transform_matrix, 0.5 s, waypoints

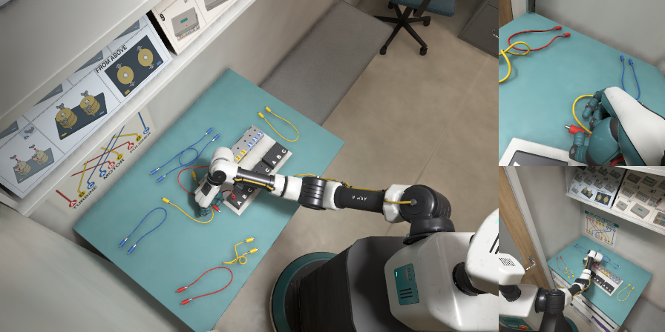R 564 -304 6, -18 14 -97, 75 66 -4, 14, tips 17 27 106, 17 67 108, 6 44 74, -10 40 66, -21 39 59. Base. Camera 497 86 1272, -5 -41 -91, -100 0 5
matrix: -0.640 0.747 -0.182 0.564 0.735 0.664 0.139 -0.304 0.224 -0.045 -0.973 0.006; gripper: 0.014; thumb: 0.017 0.027 0.106; index: 0.017 0.067 0.108; middle: 0.006 0.044 0.074; ring: -0.010 0.040 0.066; little: -0.021 0.039 0.059
base: 0.000 0.000 0.000

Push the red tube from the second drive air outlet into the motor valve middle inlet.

matrix: -0.562 0.806 -0.185 0.576 0.782 0.591 0.200 -0.286 0.270 -0.032 -0.962 0.006; thumb: 0.017 0.026 0.106; index: 0.018 0.067 0.108
